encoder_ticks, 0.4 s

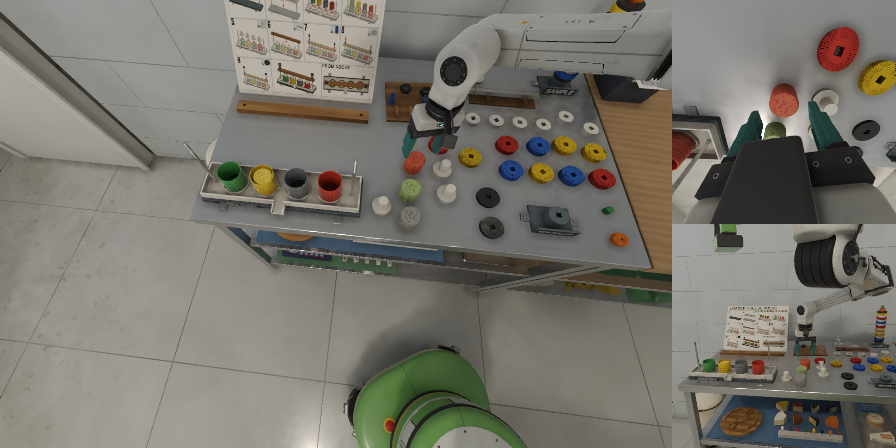R joints 68 83 -112 89 -97 68 -141, 769 -182 81, 0 0 -100, -26 -96 0, 67. Torso joints 489. Base. Head -24 69. Camera 493 172 584, 33 -15 -93, -41 -91 0
2821,2995,775,3056,946,2822,440,67,489,0,0,2048,1775,2830

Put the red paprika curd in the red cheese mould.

2811,2966,755,3025,928,2800,432,45,489,0,0,2048,1775,2830
